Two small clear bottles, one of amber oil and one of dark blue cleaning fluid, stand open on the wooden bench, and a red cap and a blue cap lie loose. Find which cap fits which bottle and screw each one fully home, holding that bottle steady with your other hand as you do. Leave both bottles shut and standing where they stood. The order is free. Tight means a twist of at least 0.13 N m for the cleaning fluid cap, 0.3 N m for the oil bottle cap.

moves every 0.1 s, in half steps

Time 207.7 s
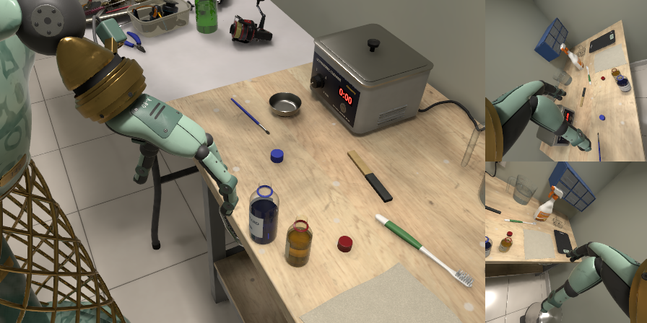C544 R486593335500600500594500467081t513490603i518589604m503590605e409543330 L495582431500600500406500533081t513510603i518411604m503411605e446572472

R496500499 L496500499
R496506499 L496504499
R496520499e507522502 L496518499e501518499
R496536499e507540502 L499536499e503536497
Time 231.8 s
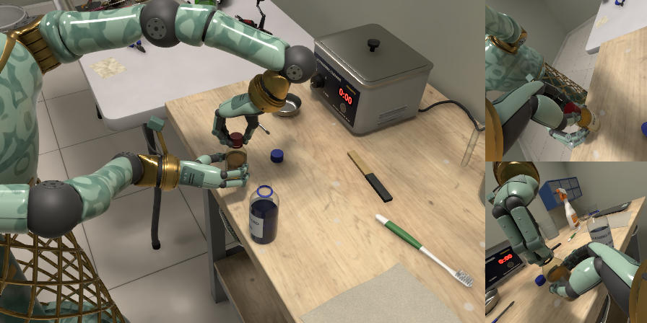C544 R498658411563534570575500434032t513513605i517557604m504558605e440620351 L498645413500600499599500483013t519474604i520446605m505452604e470592420

hold
L496506504503512500500
Rt500536488i500485496m500494499 L497506506501518499500
L500506506500512500500
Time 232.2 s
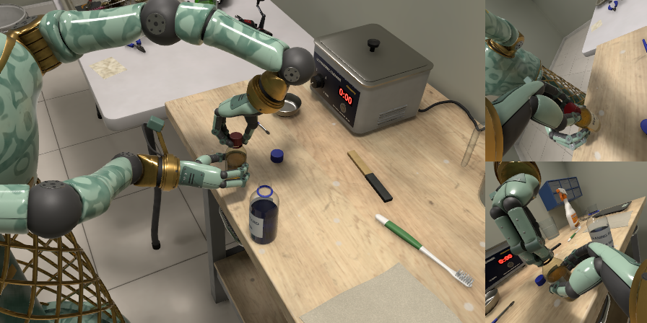C544 R498658411563534570575500434032t513513605i518557604m504558605e440620351 L498645413500600499597500477012t520474604i520446605m504453604e470591421

hold
L497506503
hold
hold
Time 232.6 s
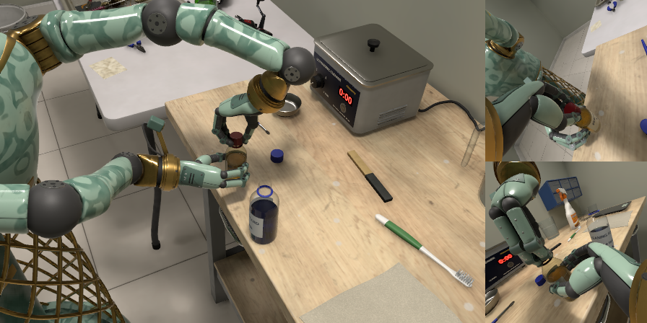C544 R498658411563534570575500434032t513513605i518557604m504558605e440620351 L498645413500600499597500476012t520474604i520446605m504453604e471592421

Lt491475489i499514495m500504498
Lt495492498i500505499m500501500
Lt500501500i500499500m500499500
Lt498502500i499498500m500497501
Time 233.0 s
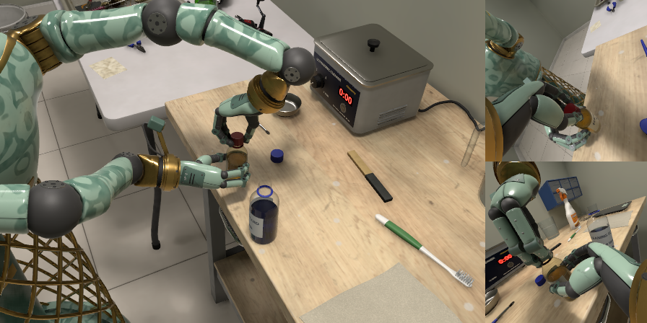C544 R498658411562534570575500434032t513513605i518558605m504559606e440620351 L498645413500600499597500476015t523477604i520445605m504453603e471592421

Rt499537486 Lt497502500i499496500m500496501
Rt499536487i499484495m500492497 Lt497503500i500495500m500494501
Lt494507500i500493500m501486501
Lt492507500i500496500m501485501
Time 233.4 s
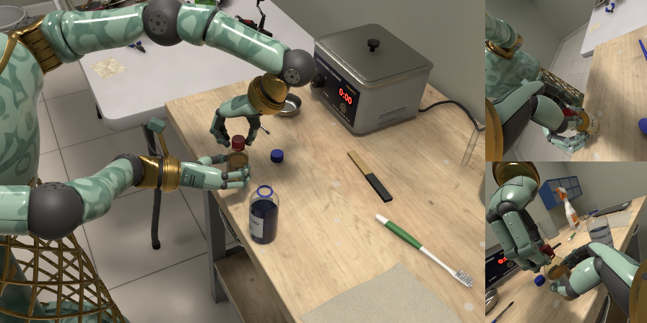C544 R498658411562534571575500434032t513516604i518560605m503561606e440620350 L498646414500600500597500475028t518482605i520439605m504443604e471592421

Ri499481494m501490497 Lt494504500i500498500m501491501
Lt497501500m501498501
Lt499499500m501501500
hold
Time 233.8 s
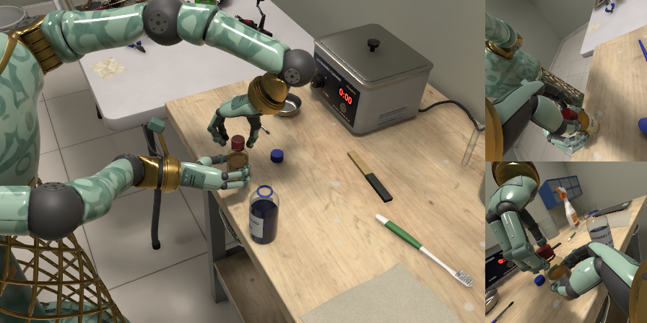C544 R498658411562534571575500434032t513516604i518560605m504561606e440619350 L498646414500600500597500475034t513484605i520438605m505438605e471592421

hold
hold
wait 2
L496502501
Rt500533488m500489496
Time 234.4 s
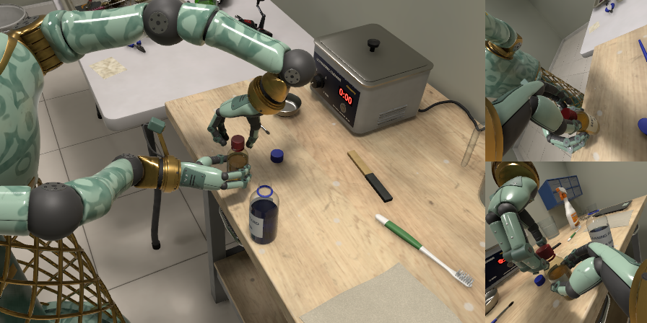C544 R498658411562534571575500434032t513516604i518560605m504561606e440619350 L498646414500600500597500475033t513484605i520438605m506438605e471592422

hold
hold
L496486496500486500500t500502500i500497500m500498500
R500502497 L499472493500468500500
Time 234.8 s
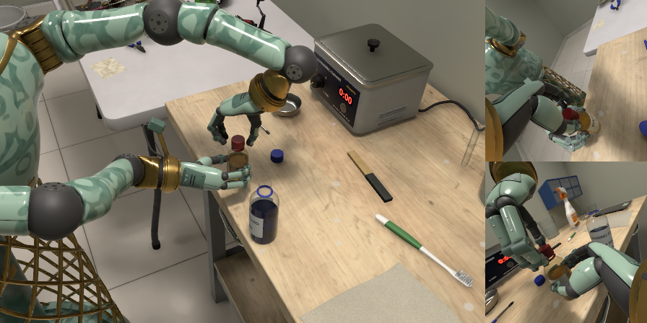C544 R498658411562534571575500434032t513516604i518560605m504561606e440619350 L498644413500600500599500483035t513484605i520437605m506437605e471592422

R500492497 L497458494501448499500m500498500e500496506
R497478494e503494489 L496448499501430499500e496478515
R490466481e506492469 L494448500500416500500e490468532
R484462466e508484456 L492458500500410500500
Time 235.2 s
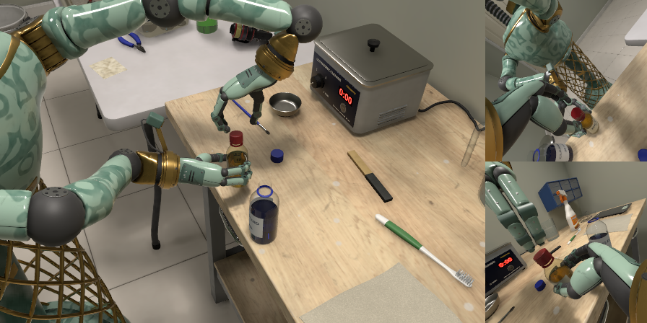C544 R498654409562535571575500434032t507516604i518560605m504562606e441618346 L500634413500600500595500530037t513485605i520435605m506435605e469586426

R477474444501500499500t506532489m500486495 L496476504500418500500
R471490427503500497500 L501492510500430500500
R471500422t508532489 L507500510500422500500
R474502422501498499500e491480433 L510504510501406499500t500501500
